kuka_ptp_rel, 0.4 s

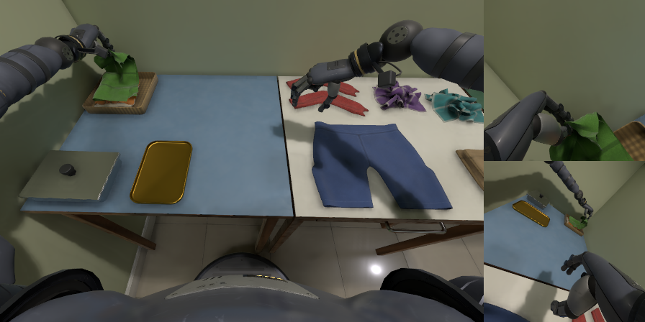R joints 100 54 -105 91 131 -51 -54, 559 -191 123, 4 13 -99, 26 96 14, 60, tips 15 9 124, 24 84 125, 6 84 125, -10 40 66, -22 39 59. L joints 87 46 -101 45 98 -6 -2, 818 465 138, 59 3 -81, -81 0 -59, 0, tips 16 -36 125, 25 -49 125, 7 -47 126, -10 -43 56, -22 -42 51. Torso joints 609. Base. Head 0 57. Camera 120 0 507, 54 0 -84, 0 -100 0

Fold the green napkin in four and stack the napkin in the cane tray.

R: PTP_REL {A1 -0.25, A2 0.04, A3 -0.04, A4 0.02, A5 -0.03, A6 0.21, A7 -0.19}
R: GRIP(60.6)
L: PTP_REL {A1 4.19, A2 1.20, A3 -10.86, A4 3.56, A5 -2.94, A6 -0.99, A7 11.67}
L: GRIP(0.3)
SET_torso({t1 2.3})
